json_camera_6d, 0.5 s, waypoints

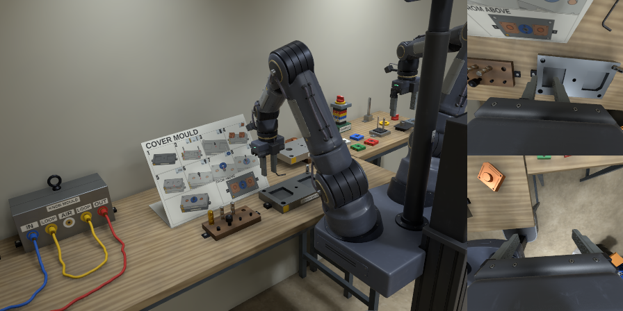R 651 -176 1481, 7 91 41, 84 -27 47, 110. L 124 53 1351, 7 91 41, 83 -28 48, 32. Base. Camera 732, -7 -91 -41
{"right": {"position": [0.651, -0.176, 1.481], "rotation": [-0.538, -0.308, 0.785, 0.840, -0.275, 0.468], "gripper": 0.110}, "left": {"position": [0.124, 0.053, 1.351], "rotation": [-0.551, -0.307, 0.776, 0.832, -0.283, 0.478], "gripper": 0.032}, "base": [0.000, 0.000, 0.000]}

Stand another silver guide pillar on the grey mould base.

{"right": {"position": [0.651, -0.176, 1.480], "rotation": [-0.538, -0.309, 0.784, 0.840, -0.276, 0.468], "gripper": 0.110}, "left": {"position": [0.005, 0.115, 1.269], "rotation": [-0.543, -0.308, 0.781, 0.836, -0.281, 0.471], "gripper": 0.032}, "base": [0.000, 0.000, 0.000]}
